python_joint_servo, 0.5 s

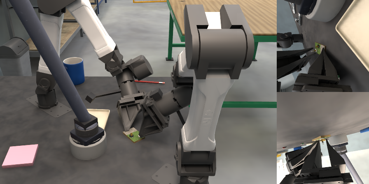R joints 40 -14 149 35 35 -73, 134 -88 22, -45 69 -57, -86 -50 8, 20. L joints 53 12 139 -1 41 37, 126 -25 14, -40 -72 -57, 28 50 -82, 0. Camera -358 -500 505, 66 58 -48, 66 -76 -1
right.servo_j([0.698, -0.240, 2.607, 0.610, 0.614, -1.277])
right.gripper.move(0.020)
left.servo_j([0.918, 0.216, 2.430, -0.023, 0.722, 0.645])
left.gripper.move(0.000)

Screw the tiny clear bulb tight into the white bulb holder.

right.servo_j([0.745, -0.237, 2.507, 0.767, 0.697, -1.394])
